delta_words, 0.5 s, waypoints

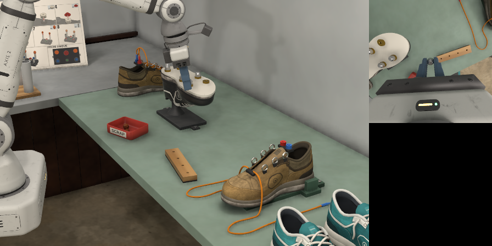R -1 569 1643, 20 98 6, 2 6 -100, 16. Camera 777, -1 39 92, 100 1 0

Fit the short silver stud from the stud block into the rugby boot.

R right 52 up 21 away 142 tipnear 4 ccw 16 tipleft 9 close 16
